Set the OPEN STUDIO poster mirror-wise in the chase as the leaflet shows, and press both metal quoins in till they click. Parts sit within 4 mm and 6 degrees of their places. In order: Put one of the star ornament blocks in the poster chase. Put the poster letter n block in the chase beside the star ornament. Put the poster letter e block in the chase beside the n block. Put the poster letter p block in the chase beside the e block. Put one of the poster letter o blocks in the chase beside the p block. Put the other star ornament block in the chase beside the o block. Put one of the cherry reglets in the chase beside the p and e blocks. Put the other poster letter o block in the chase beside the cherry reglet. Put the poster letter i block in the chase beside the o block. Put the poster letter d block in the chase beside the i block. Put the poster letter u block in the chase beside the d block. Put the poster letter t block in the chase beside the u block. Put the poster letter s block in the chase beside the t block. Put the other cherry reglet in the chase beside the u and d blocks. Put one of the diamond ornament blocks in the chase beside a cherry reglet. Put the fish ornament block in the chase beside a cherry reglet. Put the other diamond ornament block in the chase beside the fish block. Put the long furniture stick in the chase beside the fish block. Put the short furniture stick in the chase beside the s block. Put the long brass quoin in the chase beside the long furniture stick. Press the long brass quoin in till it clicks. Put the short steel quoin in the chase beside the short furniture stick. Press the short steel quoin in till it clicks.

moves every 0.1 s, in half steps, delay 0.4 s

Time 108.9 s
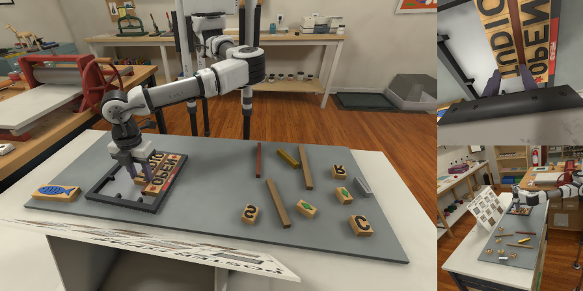C536 R436609361498600501596502474041e518541399

hold
hold
hold
R500496500
R500482500
R502466501
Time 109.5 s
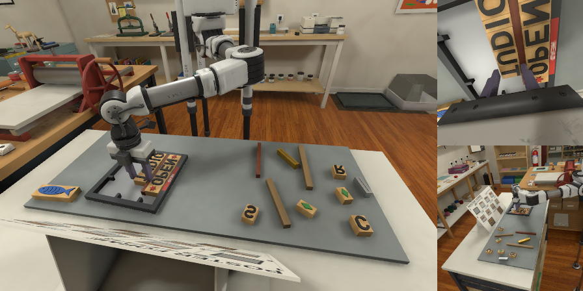C536 R436609361499600501596501474045e517541399

R512450496500508500500
R530440488500520500500
R566444472500544500500
R598458456500566500500
R616478448500578500500
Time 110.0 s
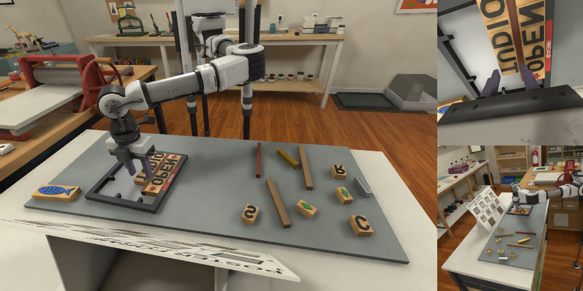C536 R437603361499600501596501472045e519538399

R621492448500580500500
R623498449500582500500
R623500449500584500500
R621500448500584500500
R621502448501582498500
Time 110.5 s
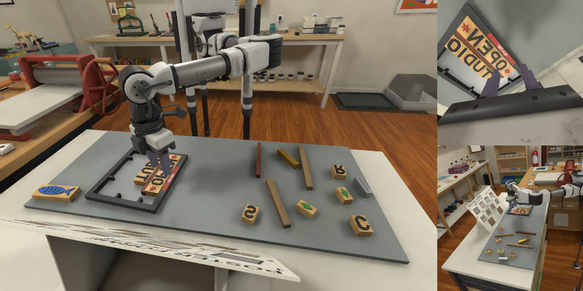C536 R462594350499600501565501424045e533534406

R621506448501582498500
R618514449500580500500
R602528458500568500500
R577538467498554499500
R547540477498536499500
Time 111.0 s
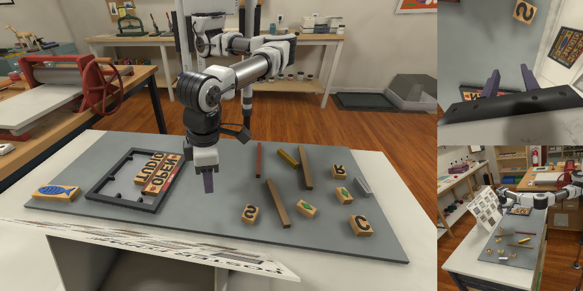C536 R490594338499600501503501400045e541534411

R527532487498520499500
R511520494
R504510500501504498500
hold
hold
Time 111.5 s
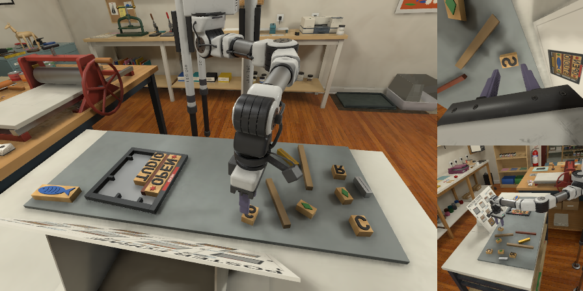C536 R512603328498600501455500411045e543540413

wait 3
R498508499499498502506
R498518499
R500526500
R500526500
R500522500
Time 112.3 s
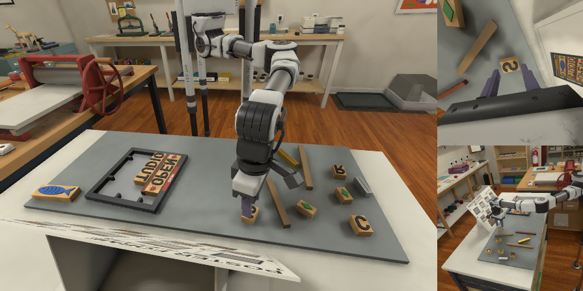C536 R512604328499600501453501412045e543540412

R500516500
hold
hold
hold
hold
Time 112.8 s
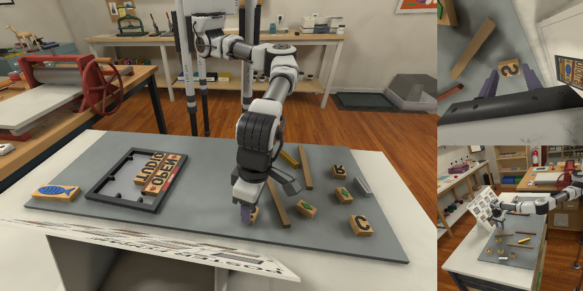C536 R512610328498600501454500411051e543543413

R500500500498500499482
hold
hold
hold
hold
hold
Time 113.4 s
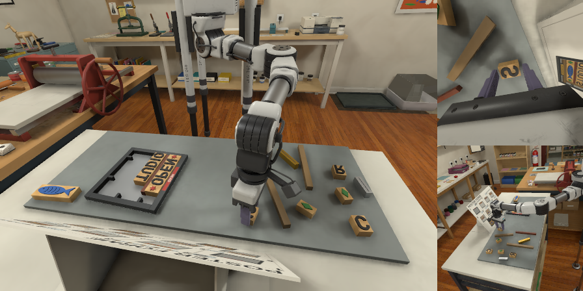C536 R512611328499600500454500411051e543544413

hold
R500498500
R500492500
R500478500
R500464500e502488501
R492446503500504500500e501480498
R476434508502512501500
R439436519500530500500
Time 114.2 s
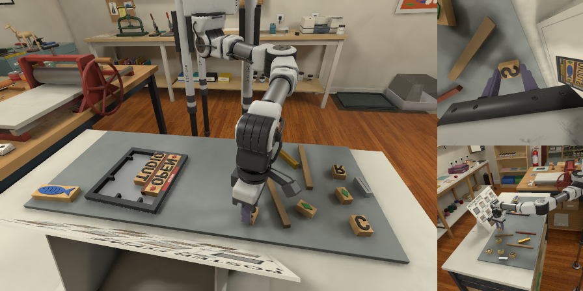C536 R512610328499600500454500411041e544543413

R400450530500548500500
R379472537501558498500
R372490539503562499500
R371498540502562501500
R371500540499562502500
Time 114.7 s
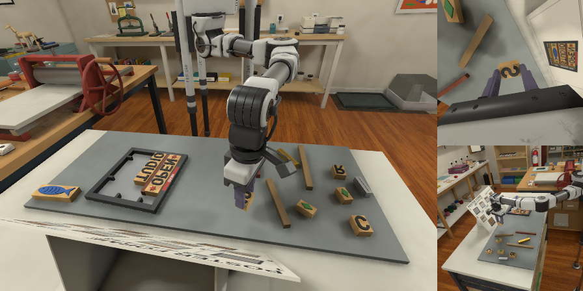C536 R506596330498600500445499417041e543537413

R371500540499564502500
R371502540500564500500
R371506540500562500500
R376512538500560500500
R395526533500552500500
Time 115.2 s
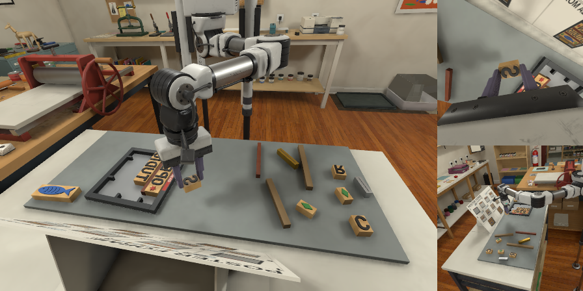C536 R473592341499600500409500459041e535535407

R418538524500540500500e449528482
R447540516502526501500
R470534510502514501500
R488520504499506502500
R496510500
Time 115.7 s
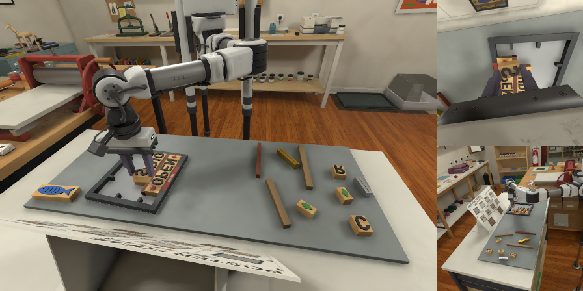C536 R441595351500600500401500513041e517536399

hold
R500500500
hold
hold
hold
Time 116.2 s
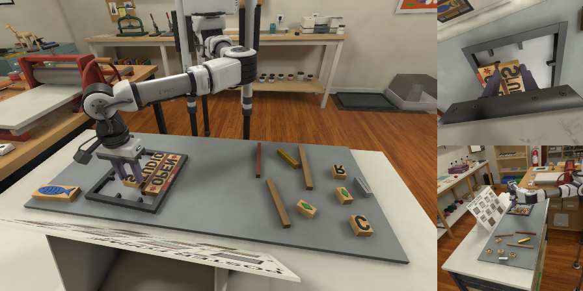C536 R433603353499600501403499526041e512541397

R502510501
R503520503
R503528503
R502528501
R502522501
R503514503
hold
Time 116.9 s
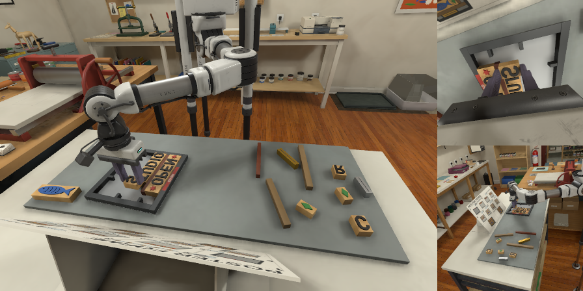C536 R433605354499600501403499526041e512542397

R501500503
hold
hold
hold
R500500500501500498510
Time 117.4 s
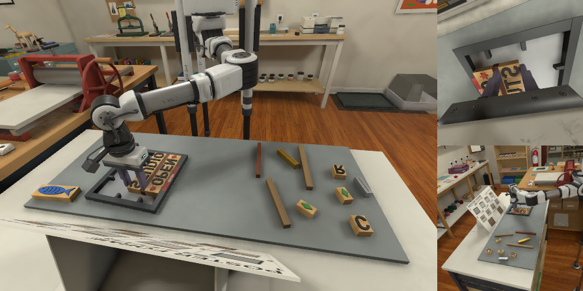C536 R434609354499600501403499526041e513544398

R500500500501500498504
hold
hold
hold
hold
R502492501
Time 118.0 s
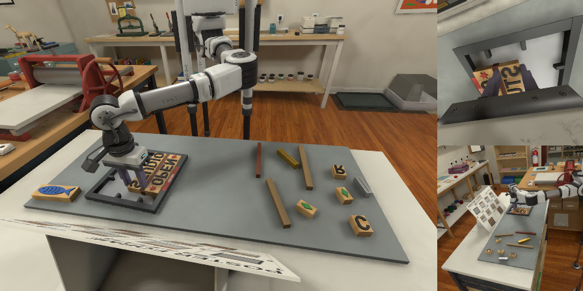C536 R434609354500600501403499526041e513544398

R500476500
R506456502500494500500
R514442503500484500500
R538442506500462500500
R567452511500434500500
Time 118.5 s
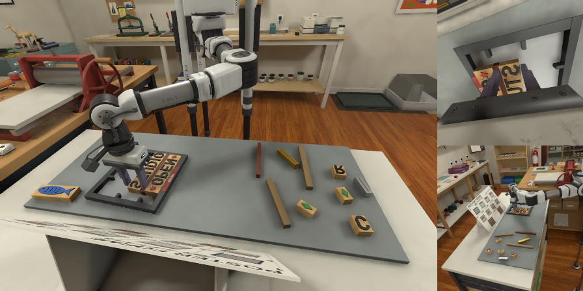C536 R434608354500600501403499526045e513543398

R586470516500412500500
R594486517500404500500
R596496518500404500500
R596500518500402500500
R596500518502402501500e574506548
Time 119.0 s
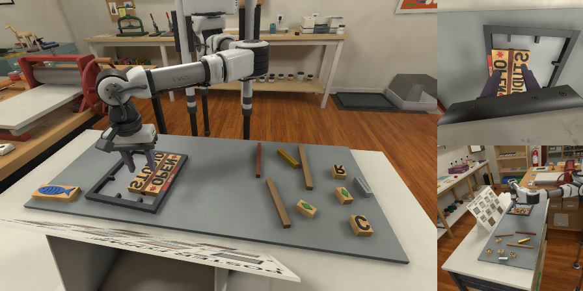C536 R444595356500600501401500490045e520536400

R594500517502402501500
R594502517500402500500
R596502518500402500500
R596500518500404500500
R596500518500404500500
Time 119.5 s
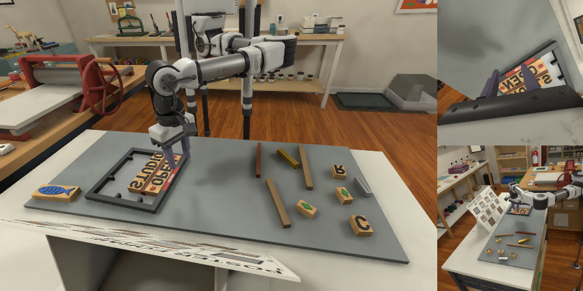C536 R469594361499600501446500416045e542535411

R596500518500402500500
R596500518502402501500
R594502517502402501500
R594508517500404500500
R586520516501412498500
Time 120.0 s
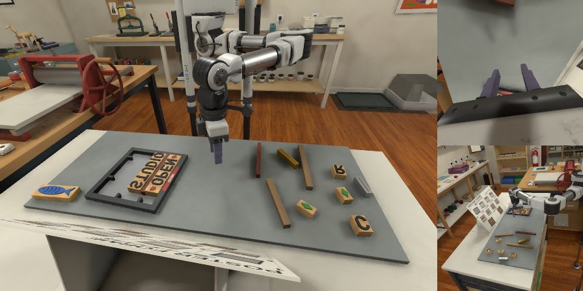C536 R497594366499600500540500408045e561534430

R572534515501428498500e524520544
R550540509500450500500
R530538505500470500500
R516526504500484500500
R506514502
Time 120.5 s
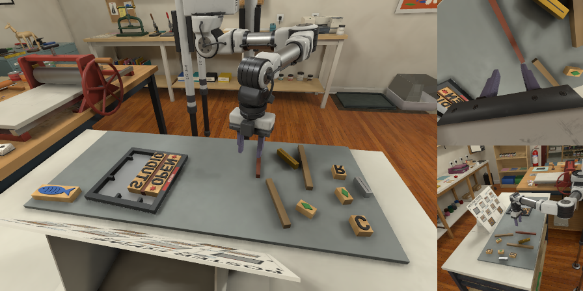C536 R518597370499600500592501461045e569533443

R503506499500498500500
hold
hold
hold
hold
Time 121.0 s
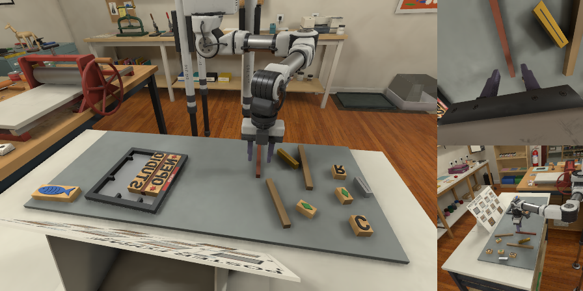C536 R524604371498600500598502481045e571538448

hold
R499510502499500497477
R497524501
R497532501500500500500
R500532500
R500528500
R500520500
hold
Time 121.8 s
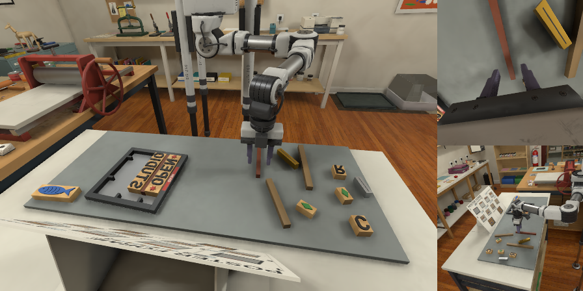C536 R524607371500600500598500481045e571539448

hold
R500500500
hold
R500500500500500500485
hold
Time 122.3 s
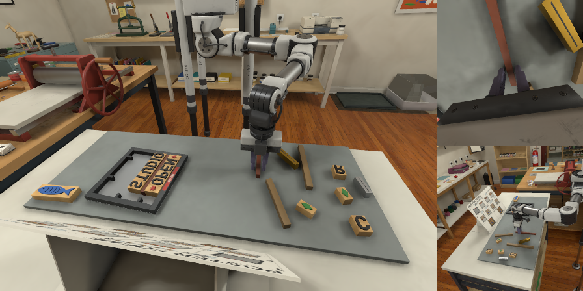C536 R524612371499600500598501481022e571542447

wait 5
R500498500
R500492500
R500480500
R500466500
R496448500500504500500
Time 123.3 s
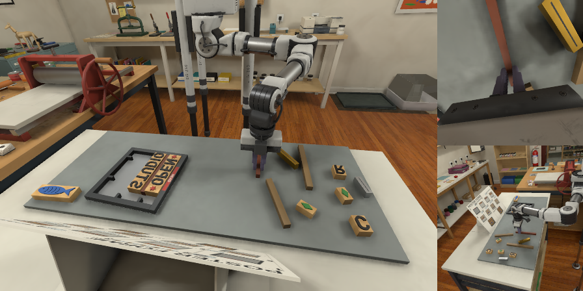C536 R524612371499600500598501481012e571542447

R486436503500512500500
R462432505500538500500
R435440507502564501500
R417462511502580501500
R411484513502586501500
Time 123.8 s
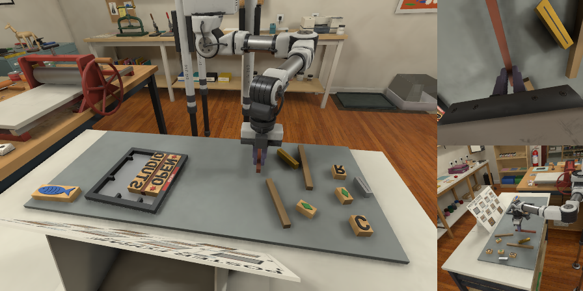C536 R524605371499600500598501480012e571538448

R410496512500590500500e476506456
R408498512500592500500e470512450
R407500514500590500500
R410500512500590500500
R410502512500590500500
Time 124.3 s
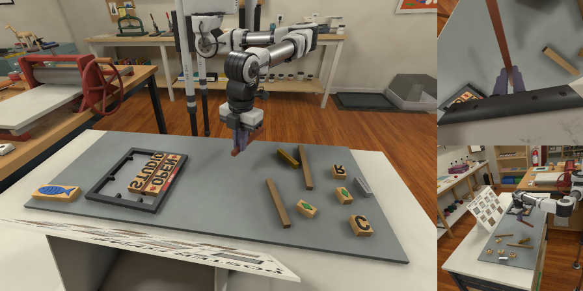C536 R507593373499600500572501430012e568532441

R408500512502590501500
R407500514502592501500
R409500514500592500500
R409500514500590500500
R410500512500590500500
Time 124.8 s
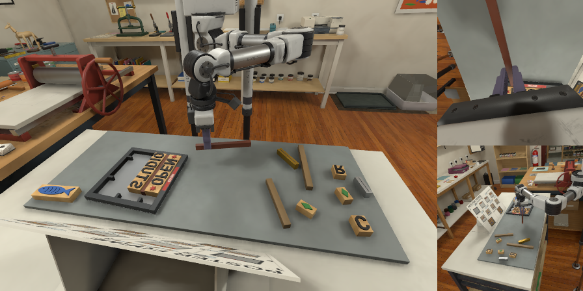C536 R483592376499600500497500400012e558534427

R408500512500590500500
R408502512499590502500e428510453
R410510512499590502500e427514457
R414520512500586500500e427516461
R427534511500572500500
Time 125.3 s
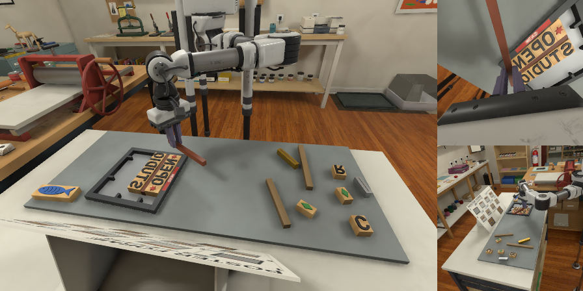C536 R459593380500600501423500436012e543534413

R445544509500554500500
R466542504499534502500
R482534502499520502500
R494520500
R497508501500502500500
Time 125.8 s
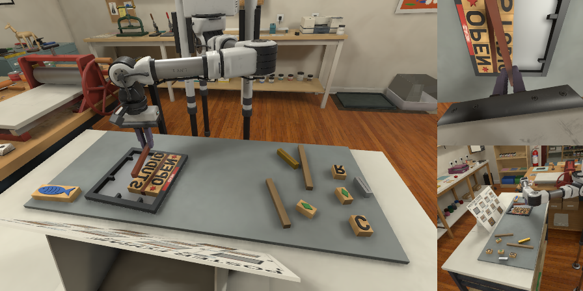C536 R436597383500600501400500508012e525538402

hold
R500500500
R500500500500500500500
hold
R500500500
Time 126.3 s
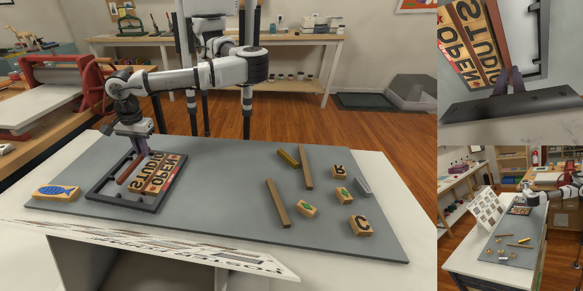C536 R431604384499600501403499526012e520541400

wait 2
R500510500
R502522501
R502530501
R500530500
R499522502
R501512503
R501504503
R501502503
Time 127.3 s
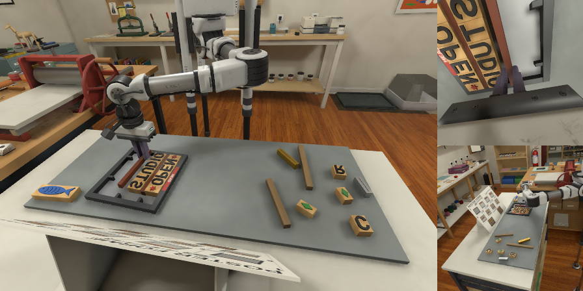C536 R432608384499600501403499526012e520543400

hold
hold
hold
R500500500500500500510
R500500500500500500505
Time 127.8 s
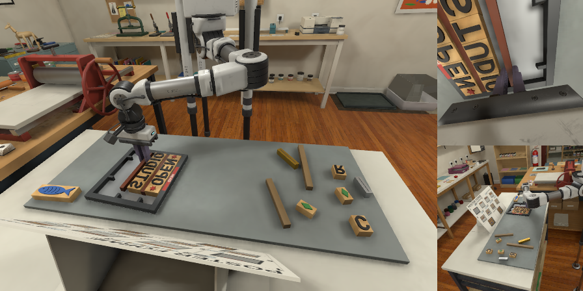C536 R432611385499600501403499526012e520545400

hold
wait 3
R500494500
R500482500
R491476495
R477482487
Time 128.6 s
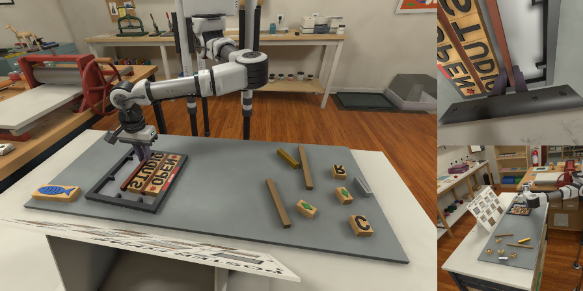C536 R432611385499600501403499526017e520545400

R463494475
R453502461
R459508456
R478518468
R499522480
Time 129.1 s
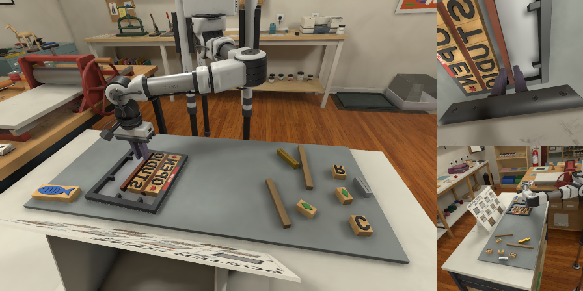C536 R430608384499600501403499526017e518543399

R512514490
R517506494
R517502496
R514500497
R510500497
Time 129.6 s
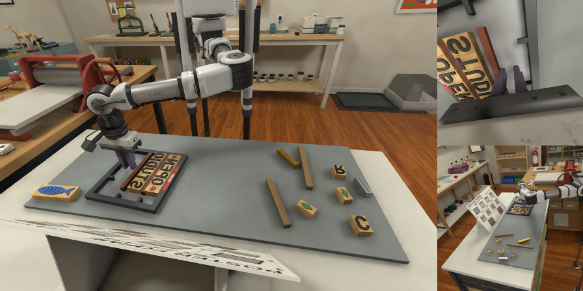C536 R422611375500600501403499526017e509544397

R504500500
hold
R496494500
R488482504
R485478505
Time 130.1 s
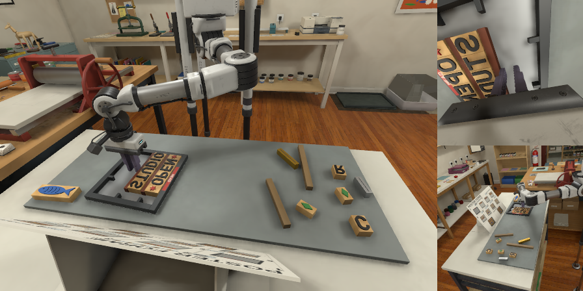C536 R426612374499600501403499526016e513544398

R490486503
hold
hold
hold
R502486501500500500535
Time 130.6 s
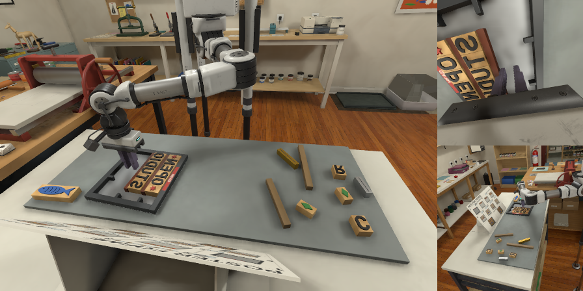C536 R424609375499600501403499526017e511543397

R503468499
R515452495500492500500
R532444489500480500500
R566450478500460500500e556482517
R596462468500444500500
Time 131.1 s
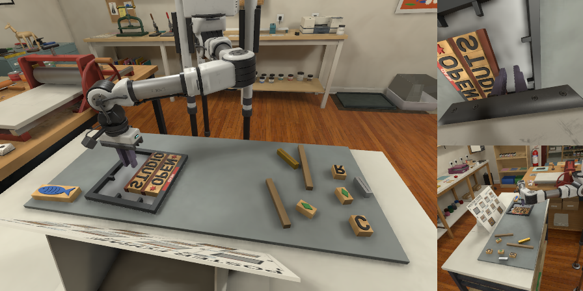C536 R424606374499600501403499526017e511542397

R614480460500434500500
R616492459500430500500
R616498459500430500500
R616500459501430498500
R619500458501430498500
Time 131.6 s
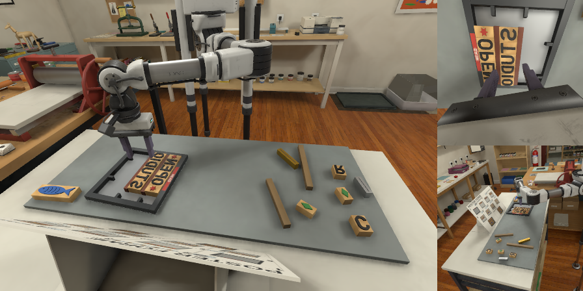C536 R440594369499600500400499493052e522536401

R619500458500430500500
R618500460500430500500
R616500459500430500500
R616500459500430500500
R618498460500430500500
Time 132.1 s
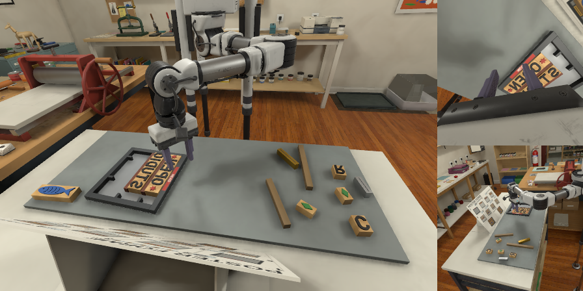C536 R474594357499600501429500429052e544535413

R618498460499430497500
R616500459499430497500e518506520
R616500459500430500500
R618500460500430500500
R617502457498432499500
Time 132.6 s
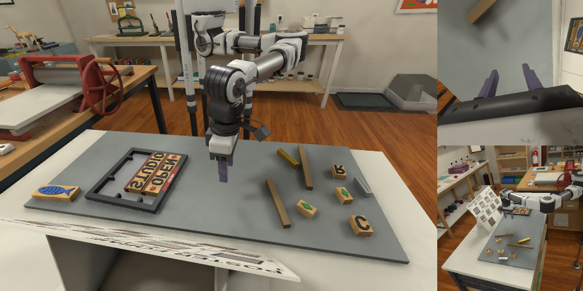C536 R502594347498600501480500402052e553535421

R612516459498434499500
R595530466498444499500
R572540474499456497500
R545540483499472497500
R525534490500486500500
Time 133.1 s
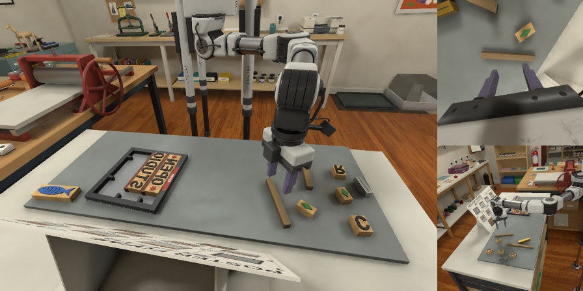C536 R533594336498600501543501410052e555536423

R512520496500494500500
R505508498
hold
R498502499
hold
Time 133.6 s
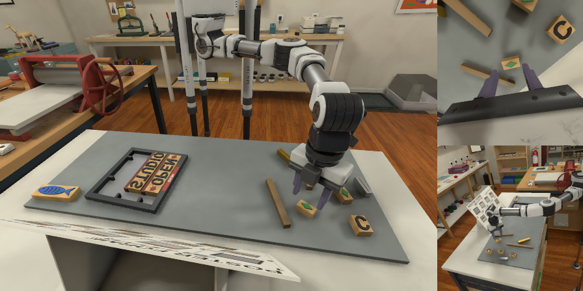C536 R547604331498600501568502426052e553540421

hold
hold
R500510500
R500520500500498500500
R500526500
R500526500
